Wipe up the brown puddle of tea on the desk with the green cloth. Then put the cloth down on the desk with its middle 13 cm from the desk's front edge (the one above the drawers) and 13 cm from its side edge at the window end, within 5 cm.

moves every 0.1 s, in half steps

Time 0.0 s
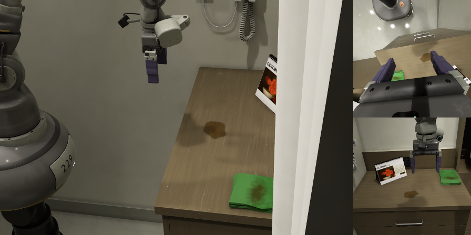C535 R478690572500600500520500598094e413579555

hold
R513508484499500496500
R535522458498500490500
R558536429497500482500
R572546411496502478500
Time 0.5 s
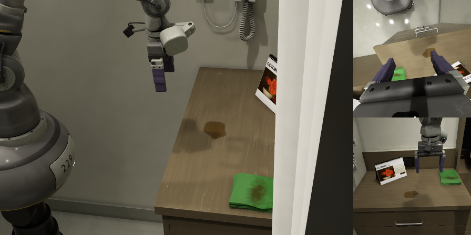C535 R485694565507600499520500598094e416580555

R579548402495502476500
R582550398494502474500
R582550398494502474500
R582550398493502473500
R582550398493500473500
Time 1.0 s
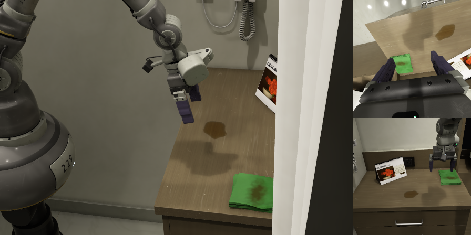C535 R503705543524597495521500598094e429586550

R582550398493500473500
R582550398494502474500
R583552400494502474500
R584554404494502474500
R585556410494502474500
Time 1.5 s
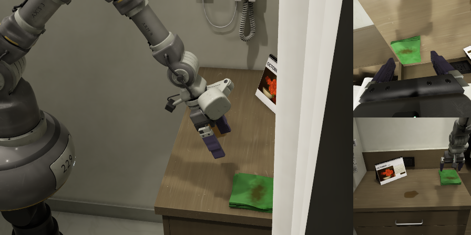C535 R521717521541591490522500598094e444597538

R579556428494502474500
R571554452496500478500
R550542475498500484500
hold
R509506496
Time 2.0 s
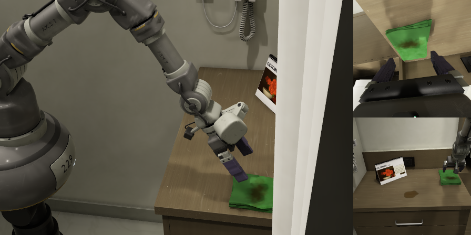C535 R533727513552585488522500598094e454609530

hold
R500500500
hold
R512512497
R531528492
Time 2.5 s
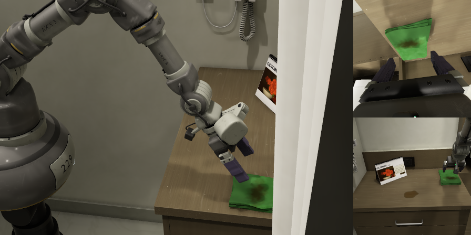C535 R534728512552584488522500597094e454609530

R550548486500502500500
R562560482
R560564482499502498500
R548564485
R531556492
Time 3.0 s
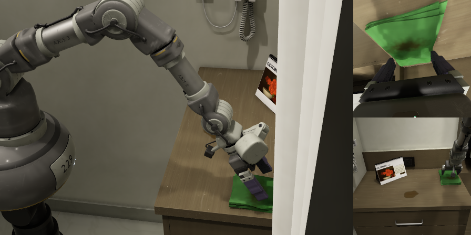C535 R547741509552585488523500597094e463625528

R514548497499502498460
R504534499499502498460
R500522500499500498460
hold
hold
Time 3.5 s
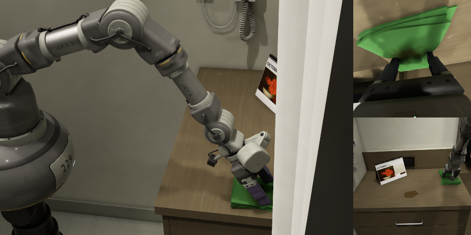C535 R548746509553584487524500597065e466631528

R500508500501500502490
R498508501501500502490
R498508501501500502490
R498508501501500502490
R498508501501500502490
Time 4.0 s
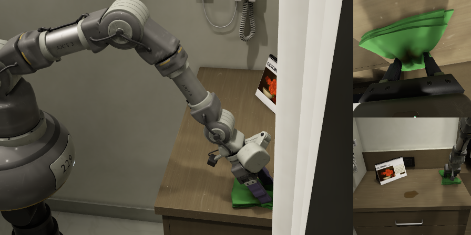C535 R548746509553584487524500597048e466631528

R500508500501500502490
R500508500500500500490
R498508501500500500490
R498508501501500502490
R498508501501500502490
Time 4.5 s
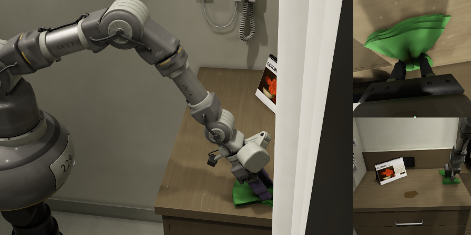C535 R548746509553584487524500597036e466631528

R498508501501500502490
R498508501501500502490
R498508501501500502490
R498508501501500502490
R498508501501500502490
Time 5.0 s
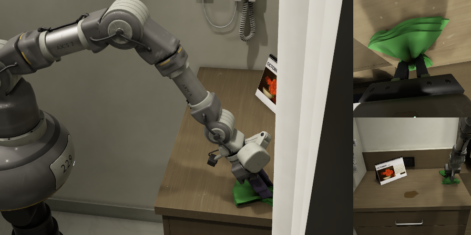C535 R548746509553584487524500597022e466631528

R497492503501500502490
R496466506501498502490
R491436516500498500490
R483410528500496500500
R470416553501492502500
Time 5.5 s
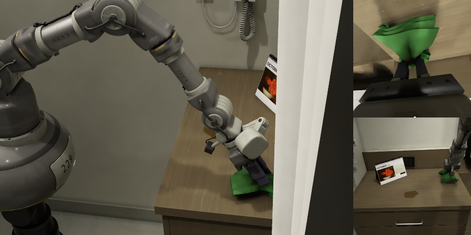C535 R546735512553584488522500597022e462623530

R457442580500488504500
R447472599500484504500
R443494609501482504490
R439504611501480504490
R439508611501480502491
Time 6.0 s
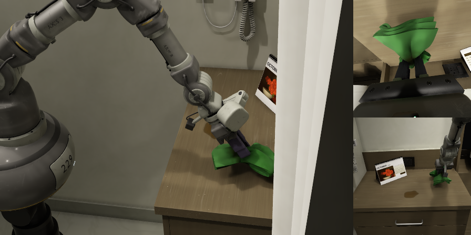C535 R534730534552585495510500599018e456611540

R437508611501478502500
R439508611501478502500
R442508603501478504500
R450508591500480504500
R464506566501486502500
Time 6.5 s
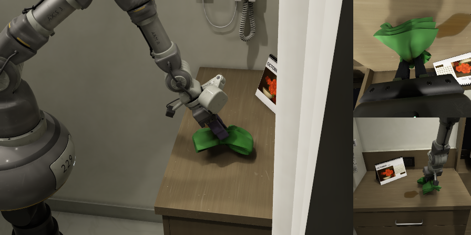C535 R521732556551586502495501600018e452607552

R480504536501492502500
hold
hold
hold
R499498498500498500500
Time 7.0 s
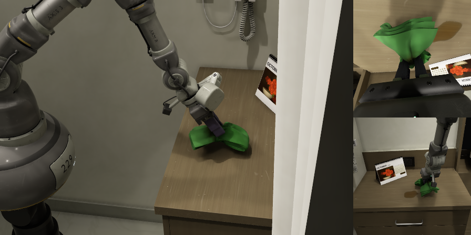C535 R520733559550586504493500600018e452606554

hold
hold
hold
R491530514500496500500
R485560527500492500500
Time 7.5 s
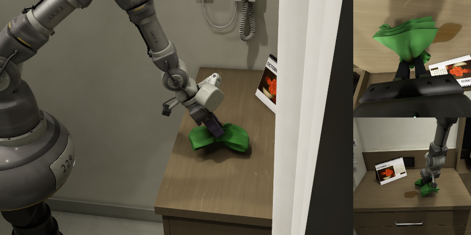C535 R519735560550586504491500600018e452607554

R481578540500490500500
R485570543500490500500
R491546553500488500500
R502526564502486499500
R510512574502484499500
